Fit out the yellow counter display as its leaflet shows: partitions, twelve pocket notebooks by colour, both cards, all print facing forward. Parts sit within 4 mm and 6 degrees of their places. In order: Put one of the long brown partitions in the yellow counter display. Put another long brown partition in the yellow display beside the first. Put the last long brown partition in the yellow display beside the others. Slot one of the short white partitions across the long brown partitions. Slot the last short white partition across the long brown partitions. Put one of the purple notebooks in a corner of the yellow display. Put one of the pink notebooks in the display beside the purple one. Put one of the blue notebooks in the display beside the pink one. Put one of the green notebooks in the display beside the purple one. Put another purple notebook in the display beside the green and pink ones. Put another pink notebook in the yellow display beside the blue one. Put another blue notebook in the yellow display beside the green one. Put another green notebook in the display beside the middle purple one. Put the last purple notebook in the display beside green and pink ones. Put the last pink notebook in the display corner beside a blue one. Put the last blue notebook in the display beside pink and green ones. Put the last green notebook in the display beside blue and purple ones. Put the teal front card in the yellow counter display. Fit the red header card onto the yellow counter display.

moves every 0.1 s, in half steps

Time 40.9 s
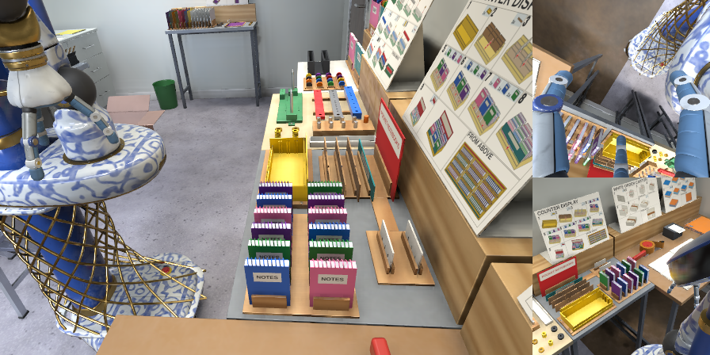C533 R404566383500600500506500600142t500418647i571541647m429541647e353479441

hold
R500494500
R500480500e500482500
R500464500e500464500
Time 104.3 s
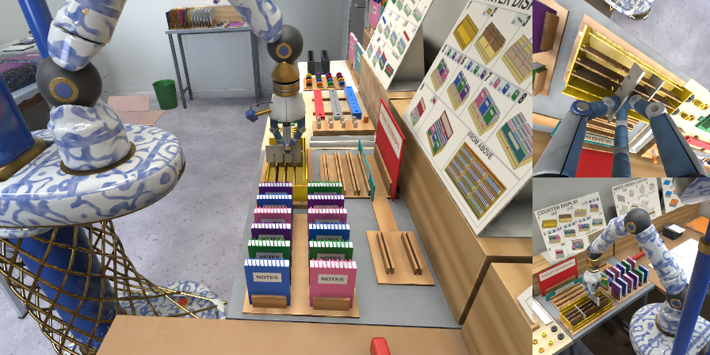C533 R509598435501599512508488599000t500490646i505503646m495503646e452477424

hold
hold
R499506498496500500500
R501514497491500499500
R502518499
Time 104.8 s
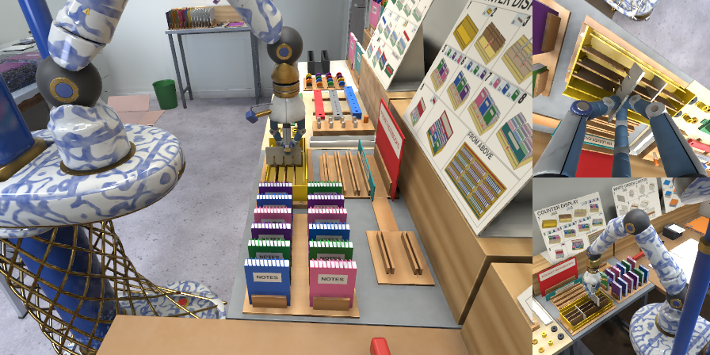C533 R509599434501600509508491599000t500490646i505503646m495503646e452478425

R500516500
R502518499498500501500
R502520499
R503522501
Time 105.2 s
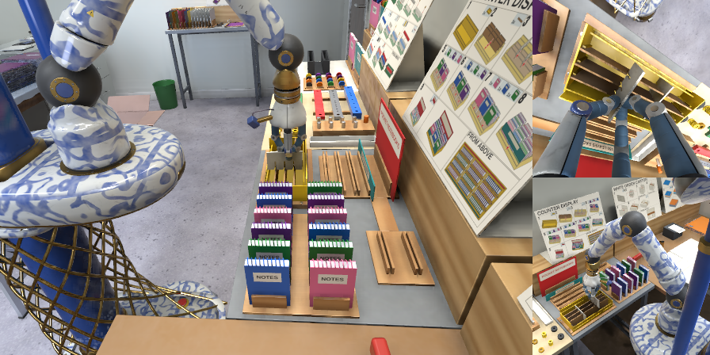C533 R509603434500600507508493599000t500490646i505503646m495503646e455480426

R500522500
R500520500
R500518500
R499514498
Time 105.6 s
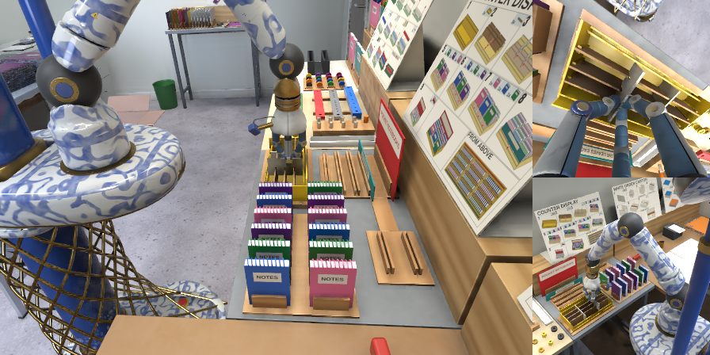C533 R509608434500600507508493599000t500490646i505503646m495503646e458483427

R499510498
R500508500
R500506500
R500504500
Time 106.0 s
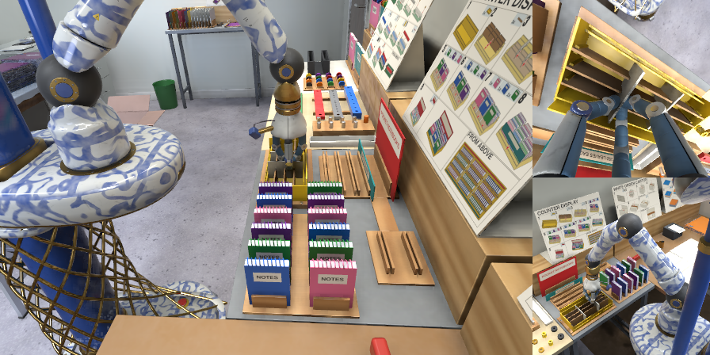C533 R509610434501600507508493599000t500490646i505503646m495503646e459484427

hold
hold
hold
hold
R499500498t500513493i485491489m516491489
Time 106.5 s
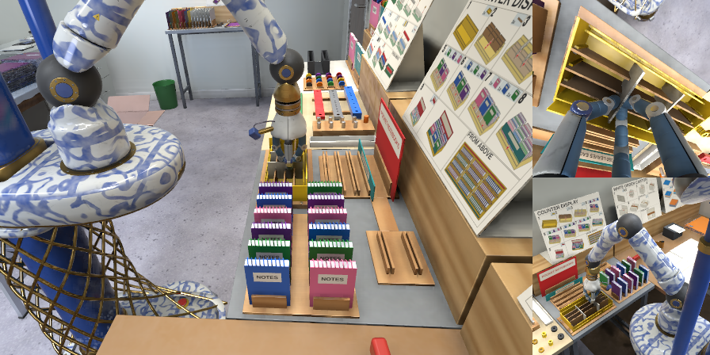C533 R509610434501600507508493599000t500490646i505503646m495503646e459484427

R499502498t500499500i499500500m501500500
R500500500i501500500m499500500
R500498500t500499500i501500500m499500500
R500498500t500499499i502501499m499501499
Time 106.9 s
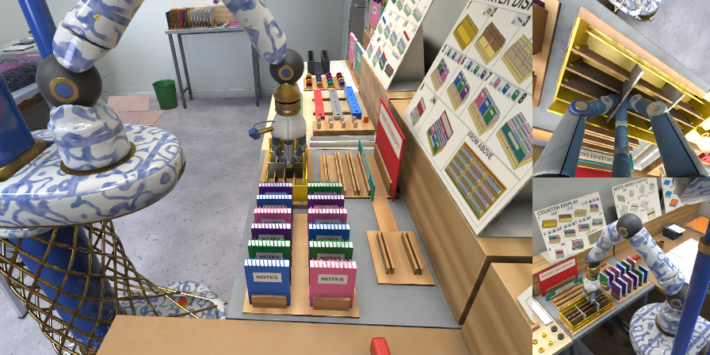C533 R509610434501600507508493599003t500487647i507504646m494504647e459484426

R500494500t500499499m498501499
R499484498t500492499i508505500m491505500
R500476494t500485500i513508501m486508501
R500480483t500487501i513507501m486507501
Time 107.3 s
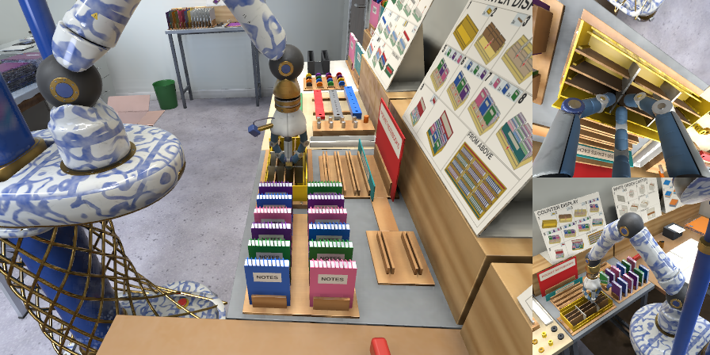C533 R509607434501600507508493599020t500479646i514508646m486508646e457482426

R499492477t500495501i509505501
R500504483m496502500
R499512492t500501500
R498518496
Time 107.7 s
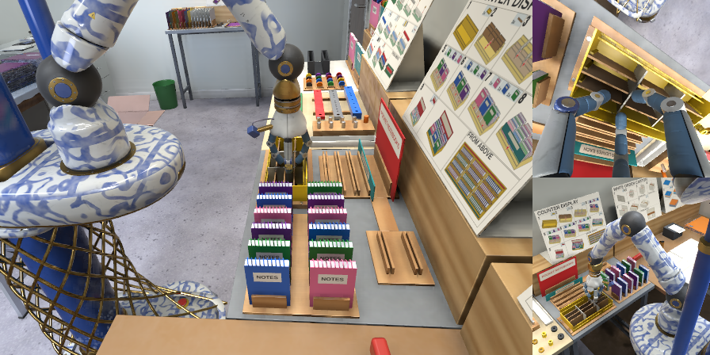C533 R509607430501600507508493599036t500474647i522513647m478513647e457482424

R499514498
R500484500
R501452502e472476505
R500428500e458466504
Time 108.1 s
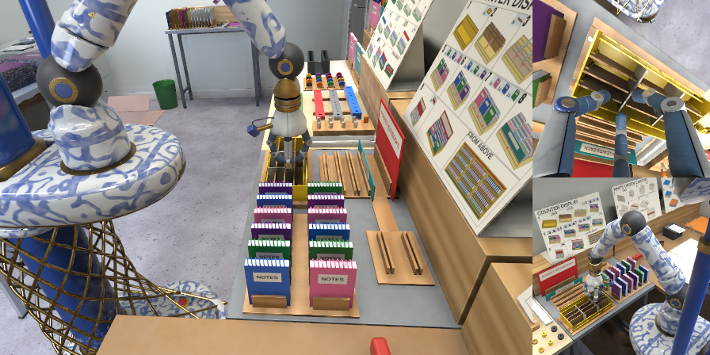C533 R509604430501600507508493599036t500474647i523513647m478513647e455480424

R498422496
R493434477
R487456453498500501500
R479480422494500500500
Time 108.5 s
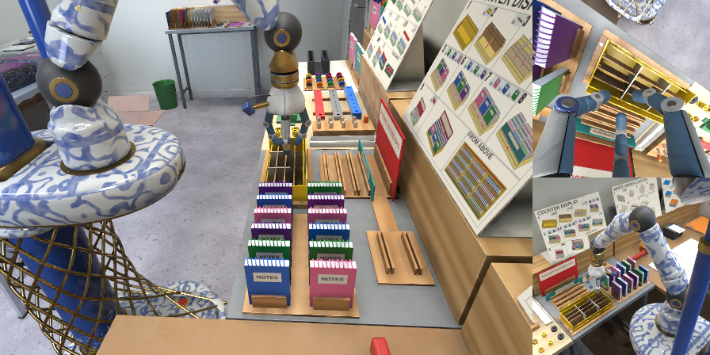C533 R507591425501600507508493599036t500474647i523513647m478513647e447474422

R473494401492500501500
R471500393492500501500
R472504399492500501500
R479514427
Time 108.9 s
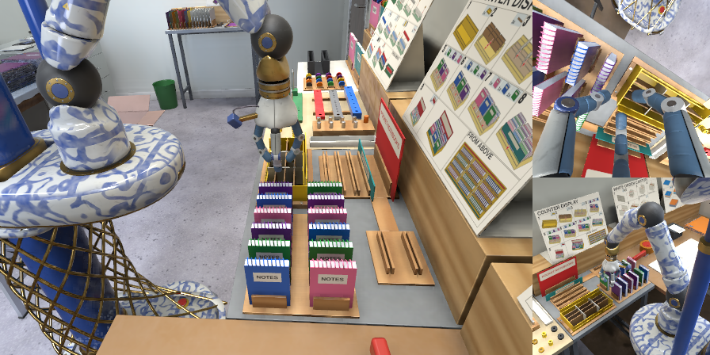C533 R502591404501600502508498600036t500474647i523513647m478513647e444471414

R486524456496500502500
R496532480
R499536492
R499530498
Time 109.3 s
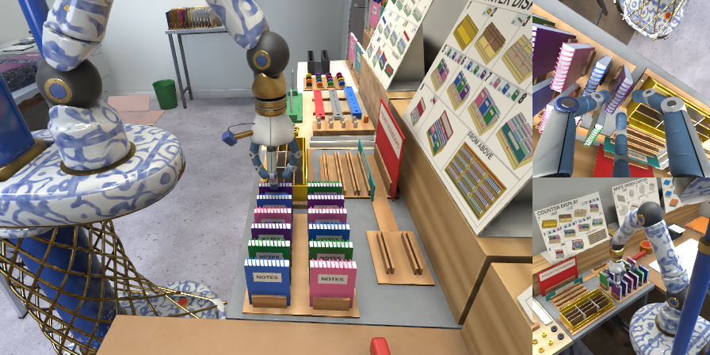C533 R500597398500600500508500600036t500474647i523513647m478513647e448473412

R499520498
R499512498
R499508498
hold
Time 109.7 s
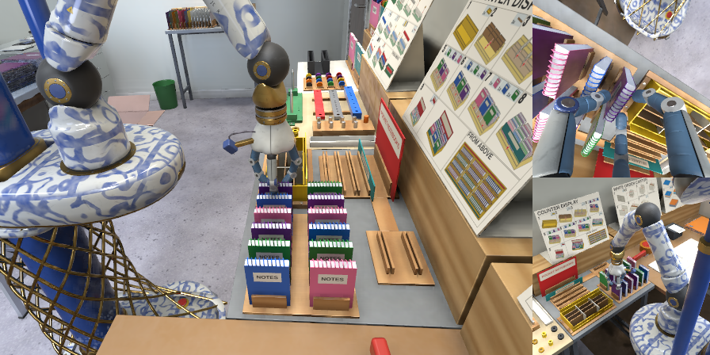C533 R500600397500600500508500600036t500474647i523513647m478513647e450475412

hold
hold
Rt500505502i496497501m504498501
hold
Rt500505501i495497500m505497500
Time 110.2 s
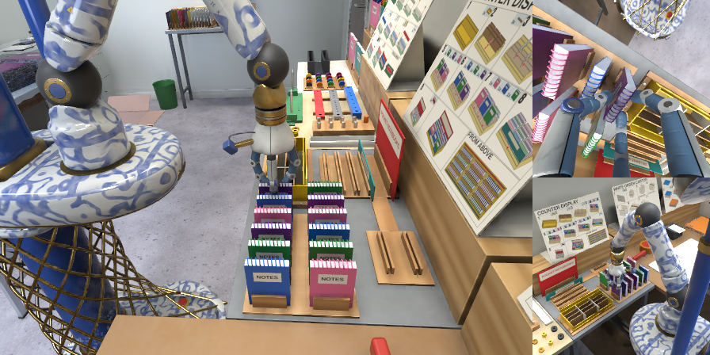C533 R500600397500600500508500600030t500477648i520511648m480512648e450475412

Rt500509499i495497499m505497499
Rt500509498i496498499
Rt500510498i497498499m503498499
Rt500510497i495496498m504497499
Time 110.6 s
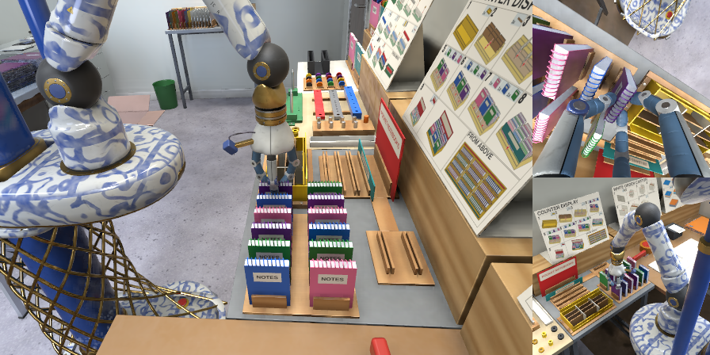C533 R500600397500600500508500600022t500484648i517511647m483511647e450475412

Rt500511496i493494497m506494498
Rt500513495i494492497m505493498
Rt500514494i495490497m505490497
Rt500515493i495489496m506489496
Rt500517491i495488496m505488496
R500496500e499498509
R500472500
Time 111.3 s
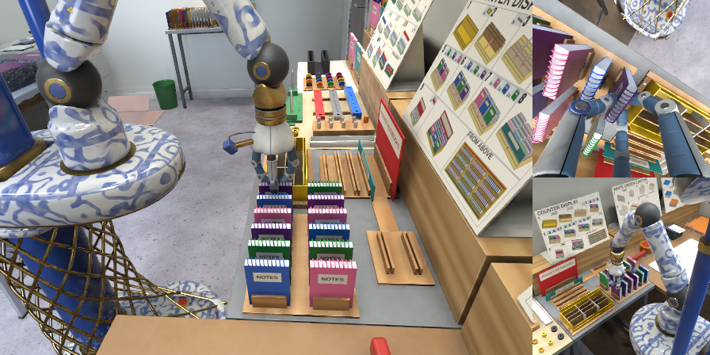C533 R500600397500600500508500600019t500485648i516511647m484511648e450475412

R500440500
R500408500
R500388500
R501388502
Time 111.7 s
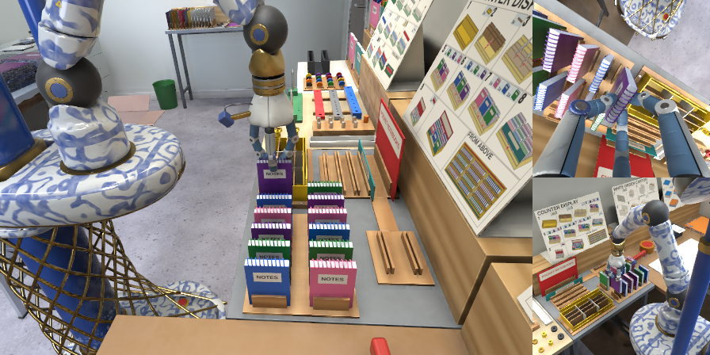C533 R500583397501600500508500600019t500485648i516511647m484511648e439468413

R502402506500506500500
R510436530501522502500
R516468560499542503500
R523490588499560503500
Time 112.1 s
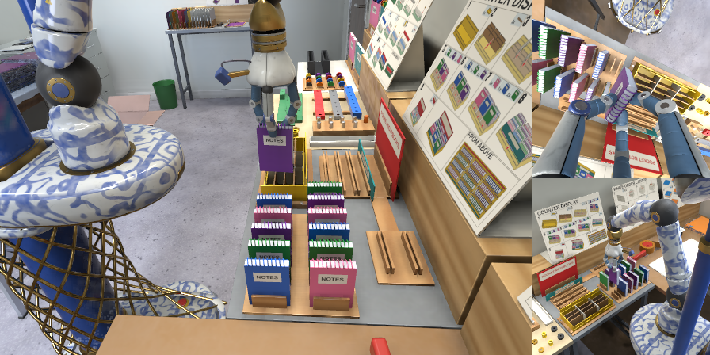C533 R501568404500600500524500597019t500485648i516511647m484511648e432465415

R526498602500570500500
R529500607502574499500
R528502610502576499500
R528502610500576500500e520520554
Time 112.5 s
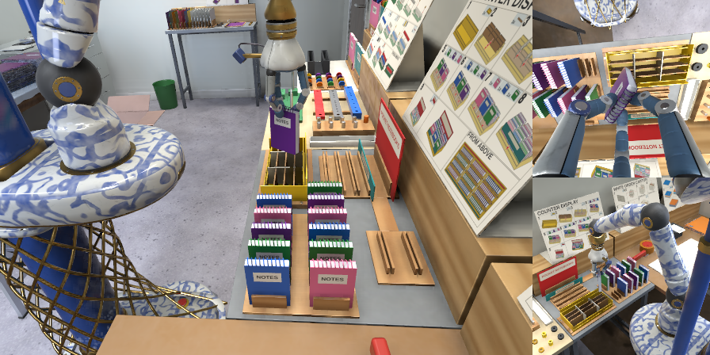C533 R507568426500600500569500572019t500485648i516511647m484511648e436467423

R527502608500576500500e520524561
R529500607502576499500
R529500607502576499500
R527504603502572499500
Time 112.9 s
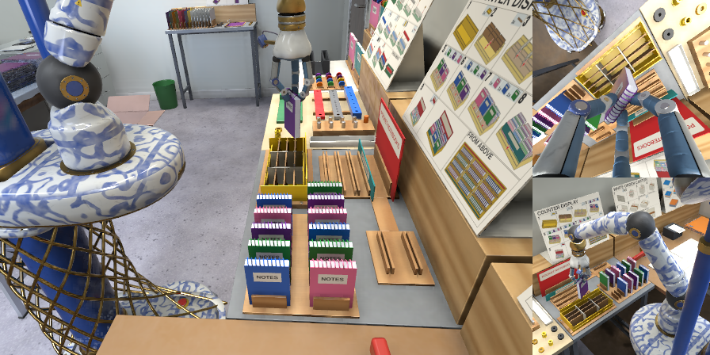C533 R513569449499600499597501525019t500486648i516511647m484511648e440473436

R525512593501564497500
R518536566501542497500
R513560536502520499500
R509566518502508499500
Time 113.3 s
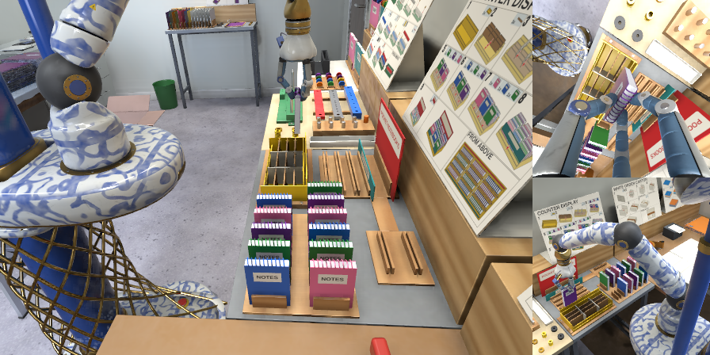C533 R518576464500600499600500492019t500486648i516511647m484511648e446481446

R508554510
R504536505
R503518501
R500508500
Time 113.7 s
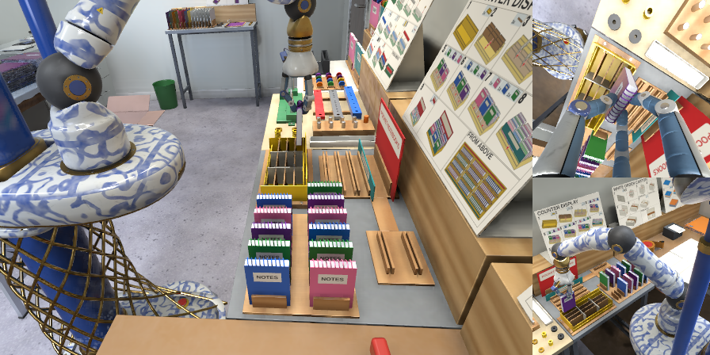C533 R519584465500600500600500491019t500486648i516511647m484511648e449484448

hold
R499500498
hold
hold
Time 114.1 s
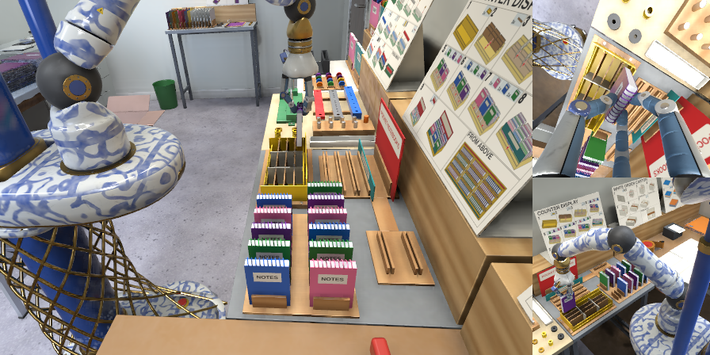C533 R519585465500600500600500491019t500486648i516511647m484511648e449484448

hold
R497506497501498497500
R493514494505498496500
R496516495
R498514496
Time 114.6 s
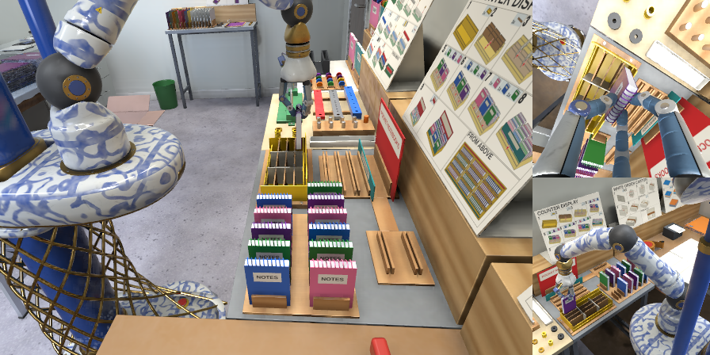C533 R518587464502600502600498492019t500486648i516511647m484511648e449484447

R499514498497500499500
R499512498
R500516500497500499500
R501524502496500502500
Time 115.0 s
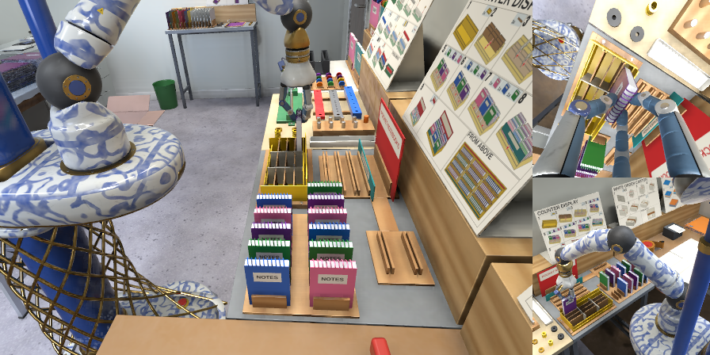C533 R518590464503600501600497492019t500486648i516511647m484511648e449485448

R502532504
R501536502
R501534502
R500530500
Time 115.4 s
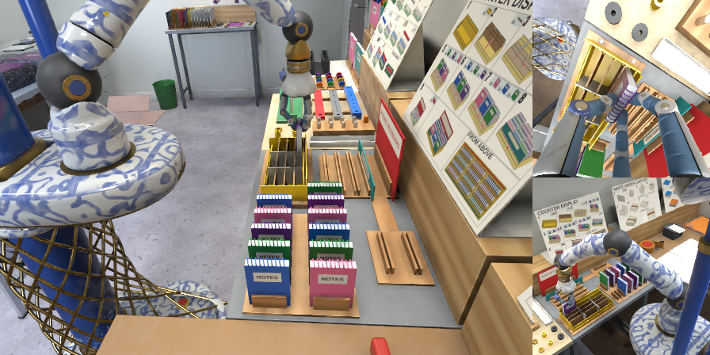C533 R518598465502600499600498492019t500486648i516511647m484511648e452489450

R500522500
R500516500
hold
hold
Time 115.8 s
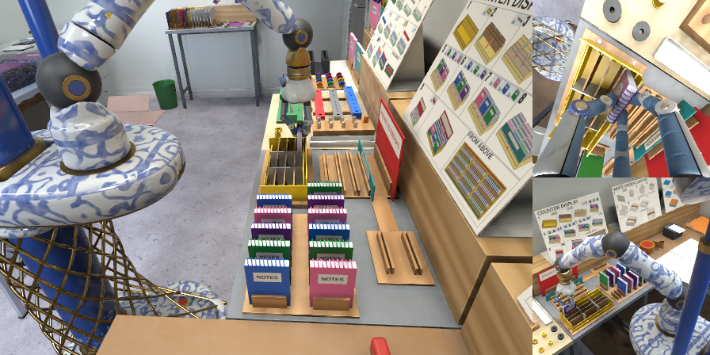C533 R519601465502600499600498492019t500486648i516511647m484511648e453490451

hold
R498504501t500501499i497495498m503495498
R498506501t500499500i499500500m501500500
Ri501501500m499501500
Rt500500499i503501500m498501500
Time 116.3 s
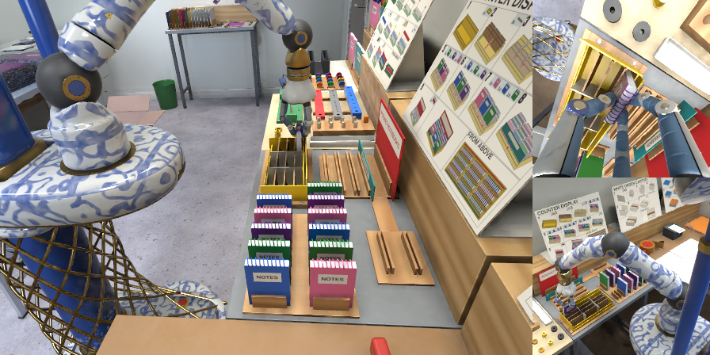C533 R518602465502600499600498492021t500483648i515512647m485512648e454490451

R500496500t500499499i504501500m497501500
R502486499t500498500i504501500m496501500
R502466499t500490500i508503500m492503500
R500450494500498500500t500490499m492502499e479478496
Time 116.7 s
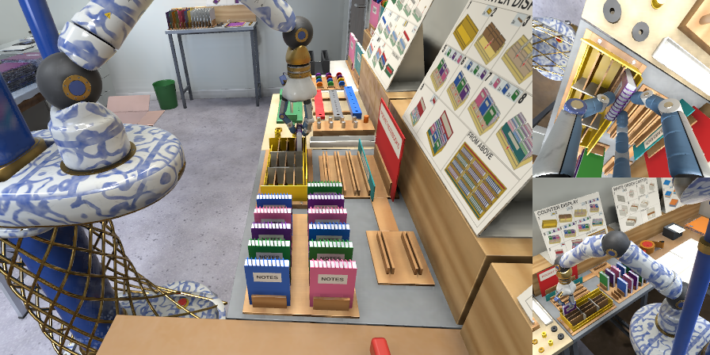C533 R519599465502600500600498492030t500479648i520513647m480513647e453489450

R493452473500486500500t500493499i504501500m496501500
R487462443500470500500t500498499i500499499m500499499
R482480408500456500500m501499500
R475492387499444503500t500501500i499499500
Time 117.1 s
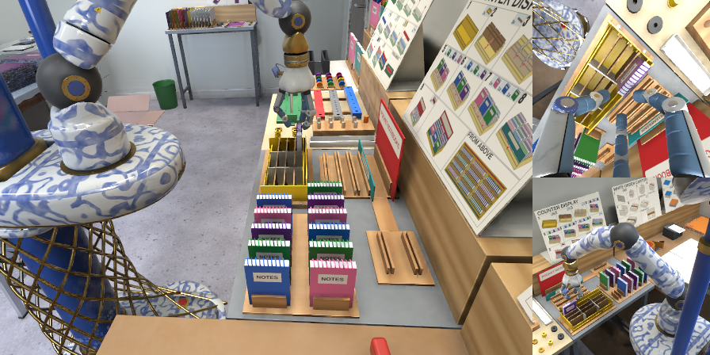C533 R516591454503600500599497512038t500473647i523514646m477514647e449481443

R472498378499438503500
R471498376499436503500
R471498376498438501500
R473500377498438501500
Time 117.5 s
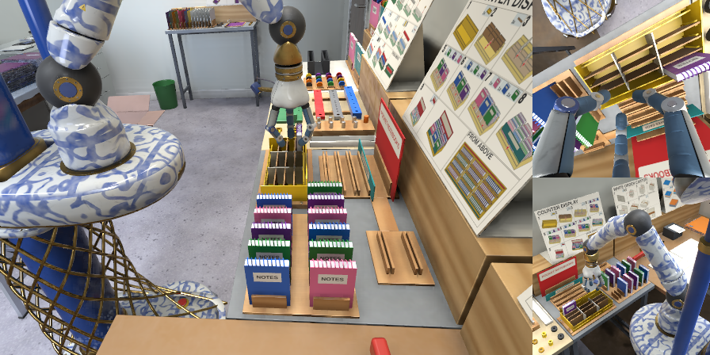C533 R510590428502600501584498554037t500474647i523514647m477514647e447475427

R473500377499436503500
R473500377499438503500
R473500377498438501500
R472500378498438501500
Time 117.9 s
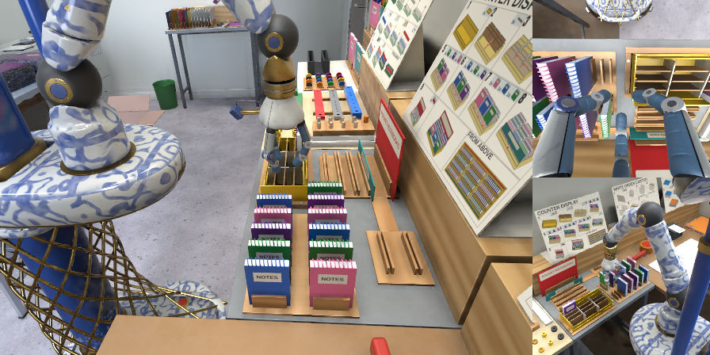C533 R505591405501600501556499583037t500474647i523514647m477514647e446472412

R472500379498438501500e493498447
R475502387498442501500
R481512417498456501500
R487524447498472501500
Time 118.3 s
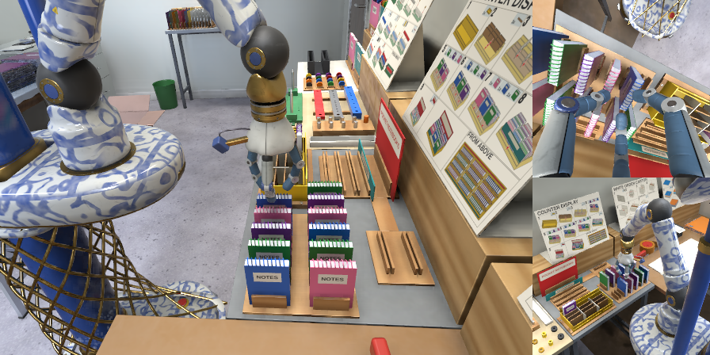C533 R499591381500600500517499599037t500474647i523514647m477514647e445472401

R495532476498488501500
R499536492
R499530498
R499520498
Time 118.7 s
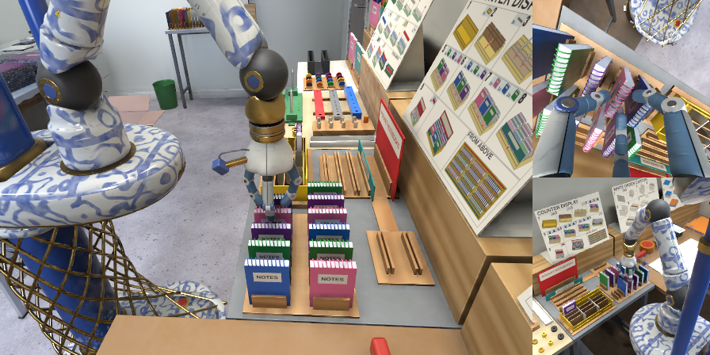C533 R498598376500600500508500600037t500474647i523514647m477514647e449475398

R499512498
R499508498
hold
hold
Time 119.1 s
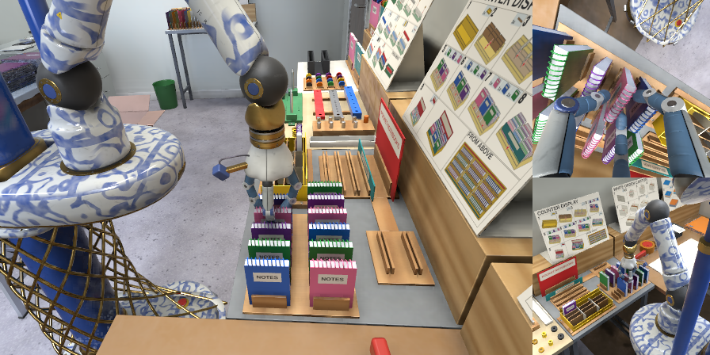C533 R498601375500600500509500600037t500474647i523514647m477514647e450476397

hold
Rt500505502i496497501m504497501
hold
Rt500506501i495497500m505497500
Rt500509499i494497499m506497499
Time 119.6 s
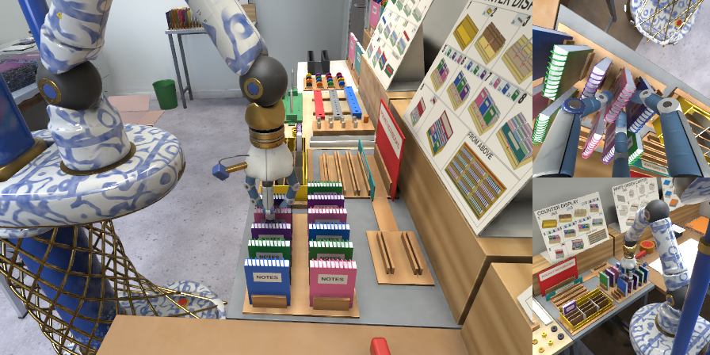C533 R498601375500600500509500600028t500479649i519511648m480511648e450476397

Rt500510498
Rt500509498i497498499m504498499
Rt500512496i496496498m505496498
Rt500513495i495494498m507493497
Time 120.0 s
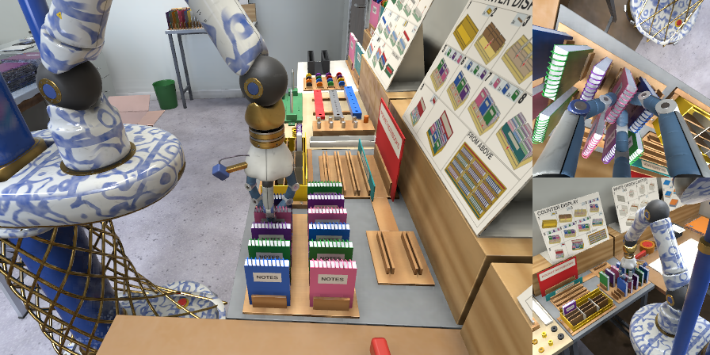C533 R498601375500600500509500600021t500485648i516512647m484512648e450476397

Rt500515493i494491496m507491496
Rt500516492i494489496m506489496
Rt500516491i495488496m505488496
hold
R500494500
R500470500
R500442500
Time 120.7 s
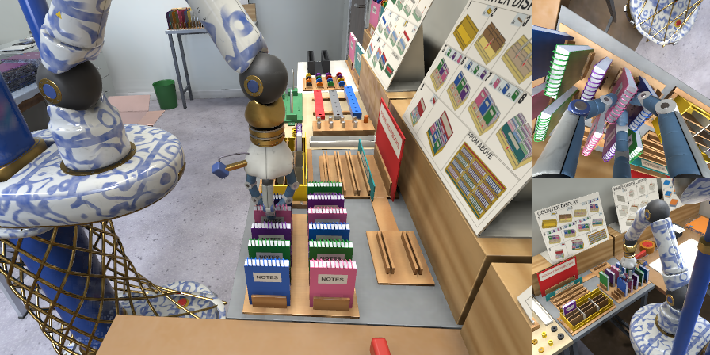C533 R498600375500600500509500600019t500486648i516511647m484511647e448475398

R500410500
R500388500
R501388502
R503402507500504500500
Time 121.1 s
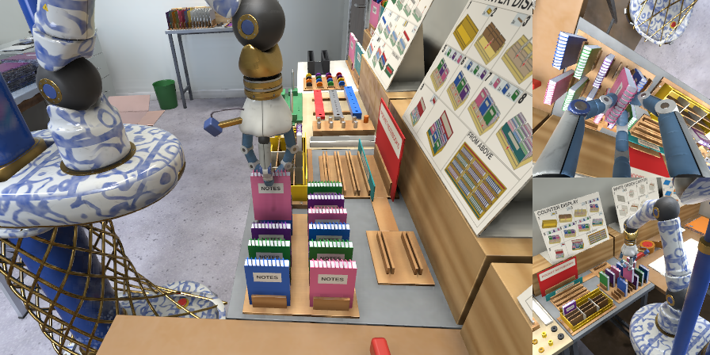C533 R498577376500600500509500600019t500485648i516511647m484511647e436468401

R510436530500520500500
R515466559501540502500
R522488586501558502500
R527498603500570500500
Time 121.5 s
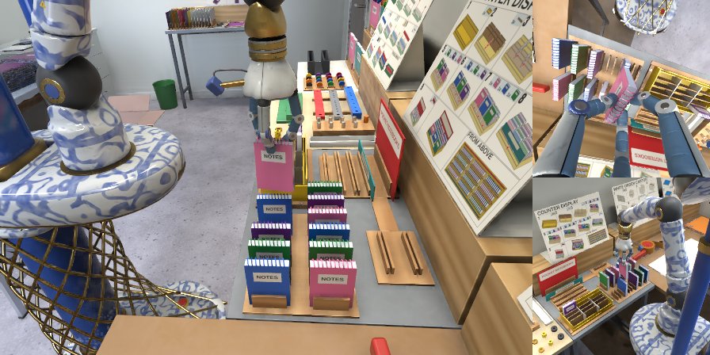C533 R501568387500600499535501594019t500485648i516511647m484511647e433466406

R528502610500576500500
R529502613502578499500
R528502612502576499500
R528500610502576499500
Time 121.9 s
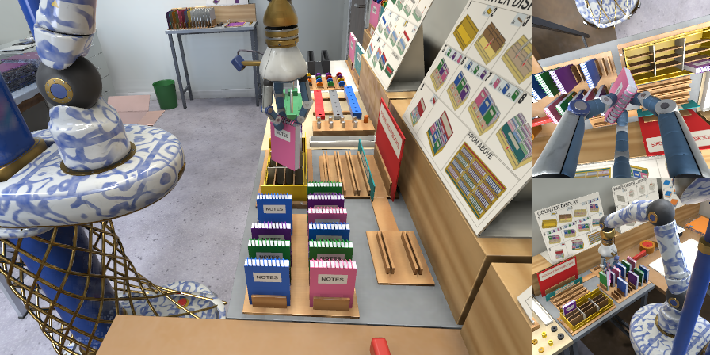C533 R507569410500600499578500562019t500485648i516511647m484511647e436467414

R528500612502576499500
R526502612502576499500e524516553
R525504604500572500500e523520556
R523510594500564500500
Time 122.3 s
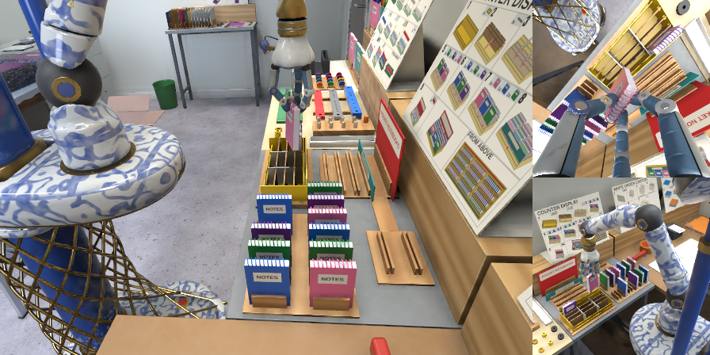C533 R513569433500600499599500512019t500486648i516511647m484511647e441470425

R518534566502544499500
R513558538501522497500
R510564520
R507554512
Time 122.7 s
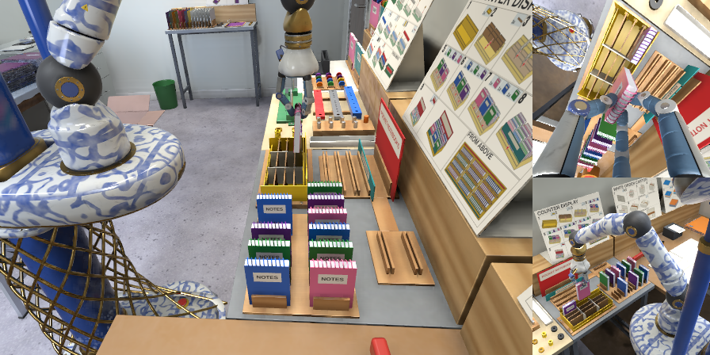C533 R516578443500600499600500491019t500486648i516511647m484511647e447476432

R502536506502500499500
R501520502
R500508500
hold
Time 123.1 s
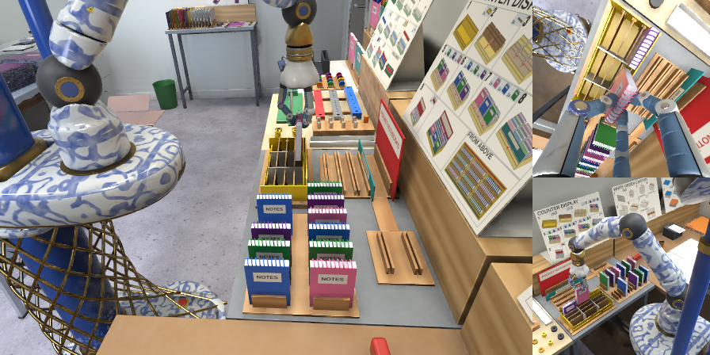C533 R517585444500600500600500491019t500486648i516511647m484511647e450478433

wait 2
R500500500
hold
R497506499500500496500
R495514498499500492500
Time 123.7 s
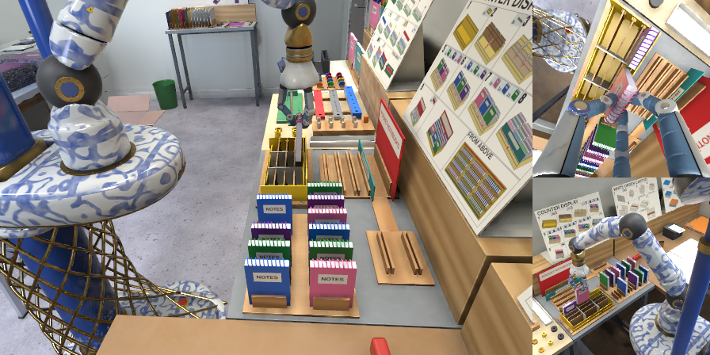C533 R517585444501600500600499491019t500486648i516511647m484511647e449478433

R496522500
R498528501
R500538500
R499544498
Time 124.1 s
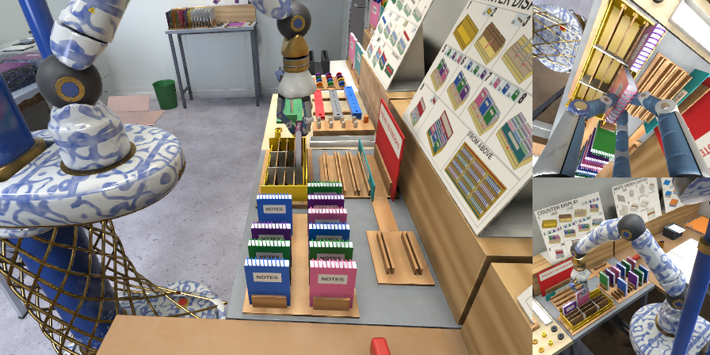C533 R516592444504600499600496491019t500486648i516511647m484511647e451479434

R502544499
R502540499
R500530500
R497520499
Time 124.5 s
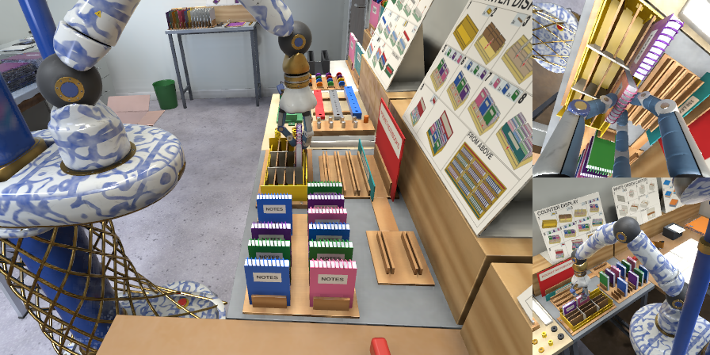C533 R517599444504600499600496491019t500486648i516511647m484511647e455483435

R500508500
R500502500
hold
hold
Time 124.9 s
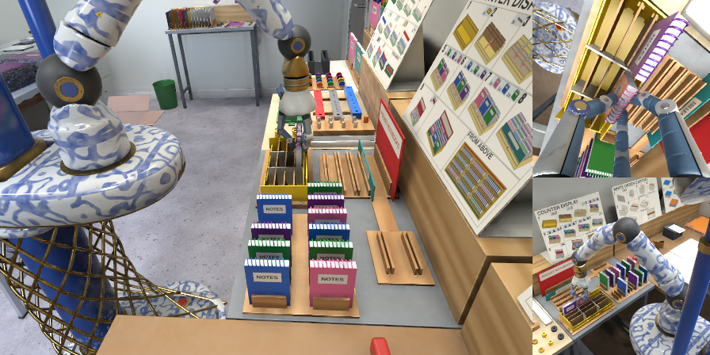C533 R516601444504600499600496491019t500486647i516511647m484511647e455483435

R500502500t500502499i495493497m505493497
R500504500t500501500i499497499m501497499
Rt500501500i501501500m500501500
R500502500t500500499i502501500m498501500
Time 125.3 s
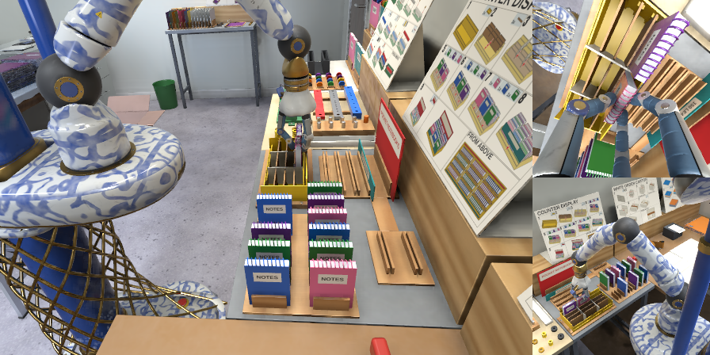C533 R516601444504600499600496491021t500483648i516512647m484512647e455483435

R502496499t500500499i503501500m497501500
R502488499t500498499i503501500m497501500
R502466499t500494499i506502500m494502500
R498448496500496500500t500489499i508503500m492503500
